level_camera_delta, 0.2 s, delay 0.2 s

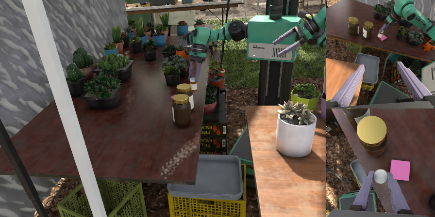R 101 569 1377, -24 94 -26, -72 1 70, 32. L 488 418 1287, -77 59 24, 4 -32 94, 80. Camera 1443, -5 47 88, 100 10 0

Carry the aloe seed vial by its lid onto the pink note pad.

R440515537500516501468 L500500500
